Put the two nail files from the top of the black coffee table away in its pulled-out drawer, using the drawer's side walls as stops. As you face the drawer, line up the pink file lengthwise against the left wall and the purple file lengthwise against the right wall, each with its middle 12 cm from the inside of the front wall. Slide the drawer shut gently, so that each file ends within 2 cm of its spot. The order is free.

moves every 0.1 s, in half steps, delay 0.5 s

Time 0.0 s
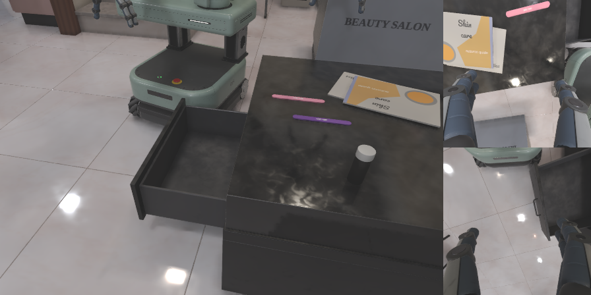C540 R412576505500600500590500456126t500425646i512574647m488574647e413523528 L587564503500600500410500544126t500575645i512426647m488426647e570512519

R498498501 L498498501
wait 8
R500500500t500501500i500499500m500499500 L499498498t500499500i500501500m500501500
R501506496499500496500t500512500i500488500m500488500 L498500494500496500500t500488500i500512500m500512500
R503516490497500492500 L493506487500490500500i500512500m500512500
R507534483492500484500t500510499i500490499m500490499 L487516475500478500500t500489500i500511500m500511500
R510552475488498477500t500507499i500490499m500490499 L480524462500468500500t500493500i500511500m500511500
R513570466485498469500t500506500i500489500m500489500 L477530453500462500500t500494500i500511500m500511500
R517584458483498464500t500506500i500488500m500488500 L473534448500456500500t500495500i500511500m500511500
R517592453481498458500t500506500i500488500m500488500 L472536444500454500500t500494500i500511500m500511500
R519594453478500457500t500507500i500488500m500488500 L471538442500454500500t500493499i500511495m500511495
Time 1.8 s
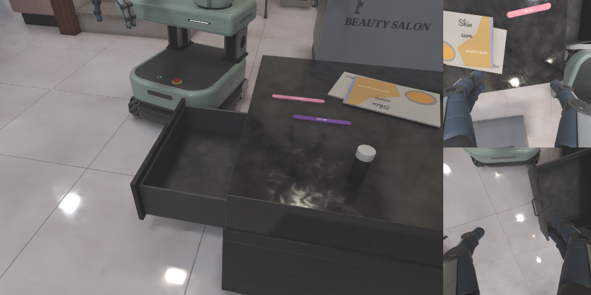C540 R413578504502600499590497456110t500436646i512562647m488562647e412524528 L586565502500600500409500541110t500564646i512437647m488437647e570512519

R519596453478500457500t500508500i500488500m500488500 L474536444499454498500t500492500i500511491m500511491
R519596453478500457500t500509500i500488500m500488500 L474536444499454498500t500491500i500513485m500513485
R519596451478498457500t500509500i500488500m500488500 L472536444500452500500t500491496i500511488m500511488
R519598451478498457500t500509500i500488500m500488500 L472536444498452501500t500491493i500510493m500510493
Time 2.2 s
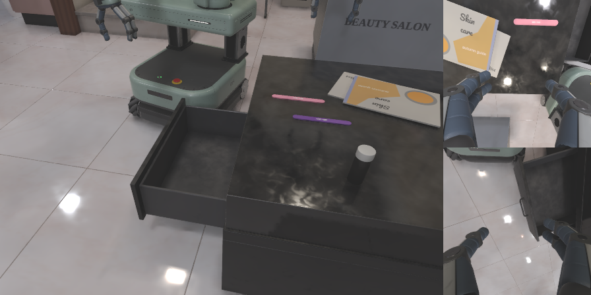C540 R416590498520598491588478458089t500444646i512550647m488550647e407534528 L583570494500600500402500520090t500557646i512450647m488450647e568516513

R519598451479498459500t500509500i500495500m500495500 L472538444498454501500t500491489i500508497m500508497
R519596453479500459500t500511500i500495500m500495500 L472538444500454500500t500488487i500506499m500506499
R519588457480500462500t500512500 L472538444500454500500t500490491
R516576462484500467500t500502500 L474536444500452500500t500492495
